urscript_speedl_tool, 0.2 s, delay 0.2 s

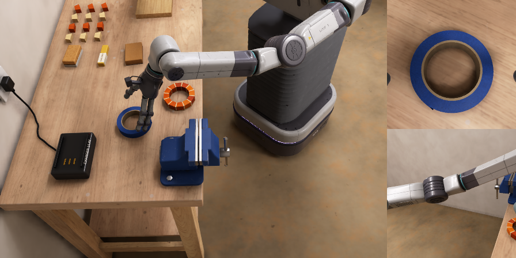R -62 648 1110, 51 7 -85, -85 12 -50, 126, tips 0 -75 146, 12 74 147, -12 74 147. L -265 909 703, -54 81 -25, -42 0 91, 126, tips 0 74 145, 12 -73 147, -12 -73 147. Camera 978, -7 82 56, 100 8 0

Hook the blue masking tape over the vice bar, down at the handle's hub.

speedl(in_tool([0.000, 0.001, -0.001, 0.00, 0.00, 0.00]), a=5) # right
rq_move(0) # right
set_thumb([0.000, 0.000, 0.000]) # right
set_index([0.000, 0.000, 0.000]) # right
set_middle([0.000, 0.000, 0.000]) # right
speedl(in_tool([-0.030, -0.002, 0.078, 0.00, 0.00, 0.00]), a=5) # left
rq_move(24) # left
set_thumb([0.000, -0.016, 0.001]) # left
set_index([0.000, 0.019, -0.004]) # left
set_middle([0.000, 0.019, -0.004]) # left
